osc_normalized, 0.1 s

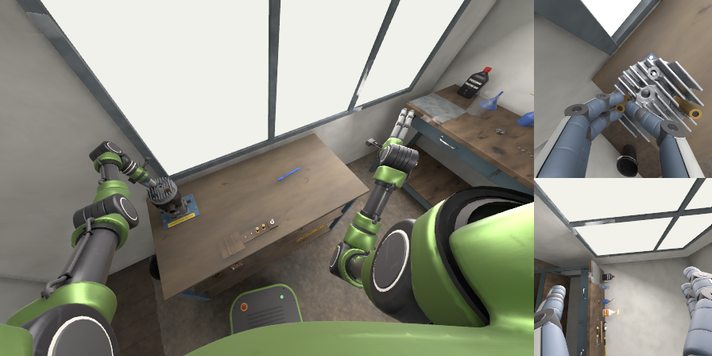R 547 -614 536, 77 -64 0, 0 0 100, 126, tips 0 -87 139, 12 86 140, -12 85 140. L 704 421 273, 23 8 -97, -55 -81 -20, 1, tips 0 11 145, 12 -8 146, -12 -6 146. Base. Camera 104 -16 1029, 56 -12 -82, -22 -98 0

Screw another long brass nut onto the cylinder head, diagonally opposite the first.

[0.000, 0.000, 0.000, 0.000, 0.000, 0.000, -0.99, 0.000, 0.000, 0.000, 0.000, 0.000, 0.000, 0.000, 0.000, 0.000, -0.002, 0.004, -0.002, 0.085, 0.018, -0.311, 1.00, 0.000, 0.000, 0.000, 0.000, 0.000, 0.000, 0.000, 0.000, 0.000, 0.000, 0.000, 0.000]
